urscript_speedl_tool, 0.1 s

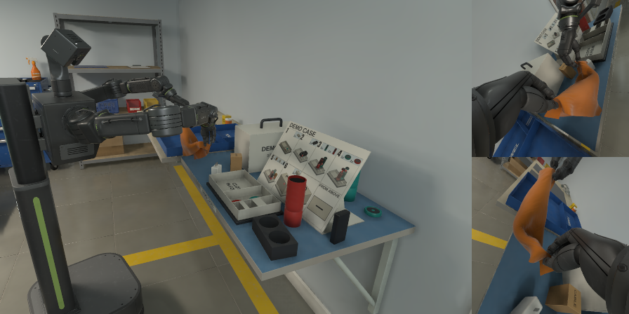R -125 416 1243, 0 100 7, -6 -7 100, 0, tips 14 36 104, 17 50 104, 4 44 106, -11 42 103, -23 43 92. L -244 335 1389, 17 98 -5, -94 18 28, 0, tips 13 -35 105, 17 -47 105, 4 -45 107, -10 -40 103, -23 -41 92. Base. Camera 1357, 1 36 93, 100 -3 0

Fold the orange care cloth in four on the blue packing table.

speedl(in_tool([0.023, -0.049, -0.161, -0.13, -0.07, 0.56]), a=5) # right
rq_move(255) # right
set_thumb([0.000, 0.000, 0.000]) # right
set_index([0.000, 0.000, 0.000]) # right
set_middle([0.000, 0.000, 0.000]) # right
set_ring([0.000, 0.000, 0.000]) # right
set_little([0.000, 0.000, 0.000]) # right
speedl(in_tool([-0.051, 0.050, -0.027, 0.00, 0.06, 0.37]), a=5) # left
rq_move(255) # left
set_thumb([0.000, 0.000, 0.000]) # left
set_index([0.000, 0.000, 0.000]) # left
set_middle([0.000, 0.000, 0.000]) # left
set_ring([0.000, 0.000, 0.000]) # left
set_little([0.000, 0.000, 0.000]) # left
set_base([0.000, 0.000, 0.00])
